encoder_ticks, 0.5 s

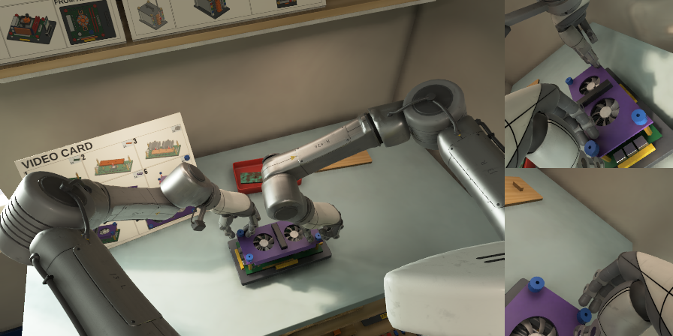R joints 94 28 -103 90 -90 97 -12, 527 -84 905, -1 0 -100, 0 -100 0, 24, tips 15 31 134, 26 70 135, 7 71 135, -11 43 72. L joints 95 50 -127 91 -11 28 85, 601 100 905, -1 1 -100, 0 100 1, 23, tips 15 -31 134, 26 -70 135, 7 -71 135, -11 -43 69. Torso joints 734. Base. Camera 33 223 1734, 67 -19 -72, -31 -95 -3
3117,2366,878,3069,1026,3153,1916,24,15,31,134,26,70,135,7,71,135,-11,43,72,3132,2612,606,3086,1925,2366,3019,23,15,-31,134,26,-70,135,7,-71,135,-11,-43,69,734,0,0,2048

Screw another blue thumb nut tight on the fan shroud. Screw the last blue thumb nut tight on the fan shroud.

3208,2463,799,3363,665,2902,1494,24,15,30,134,26,70,135,7,71,135,-10,43,71,3190,2613,573,3412,2275,1611,3349,24,15,-31,134,25,-71,135,7,-70,135,-11,-43,71,730,0,0,2048
